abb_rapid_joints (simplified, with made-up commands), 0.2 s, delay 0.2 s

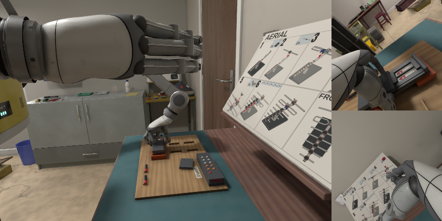R joints 6 46 38 138 -121 68 -84, 504 -327 425, 67 73 -14, 74 -68 1, 104, tips 9 -10 133, 25 112 135, 7 113 135, -11 113 131. L joints 90 33 -126 63 -41 82 16, 577 178 37, 0 0 -100, 99 -15 0, 29, tips 15 -20 123, 17 -81 124, 7 -48 68, -11 -46 60. Torso joints 845. Base. Camera 448 -627 410, 21 95 -25, 97 -23 -6
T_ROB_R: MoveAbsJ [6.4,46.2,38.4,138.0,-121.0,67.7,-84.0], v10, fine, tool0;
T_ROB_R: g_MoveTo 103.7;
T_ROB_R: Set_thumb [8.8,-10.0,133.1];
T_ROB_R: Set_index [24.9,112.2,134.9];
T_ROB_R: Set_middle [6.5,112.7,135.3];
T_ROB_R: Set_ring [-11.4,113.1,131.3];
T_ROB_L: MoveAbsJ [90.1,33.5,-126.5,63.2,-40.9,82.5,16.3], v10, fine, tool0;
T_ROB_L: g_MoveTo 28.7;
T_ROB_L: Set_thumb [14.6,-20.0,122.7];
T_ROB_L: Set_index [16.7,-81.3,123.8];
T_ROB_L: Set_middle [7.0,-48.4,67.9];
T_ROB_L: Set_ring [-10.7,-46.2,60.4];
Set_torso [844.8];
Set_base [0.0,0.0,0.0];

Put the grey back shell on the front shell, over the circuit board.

T_ROB_L: MoveAbsJ [90.0,33.4,-126.5,63.0,-40.9,82.4,16.3], v10, fine, tool0;
T_ROB_L: g_MoveTo 34.8;
T_ROB_L: Set_thumb [13.3,-14.3,127.5];
T_ROB_L: Set_index [16.6,-86.0,125.9];
T_ROB_L: Set_middle [7.0,-48.5,67.9];
T_ROB_L: Set_ring [-10.6,-46.0,60.5];
Set_base [0.1,0.0,0.0];
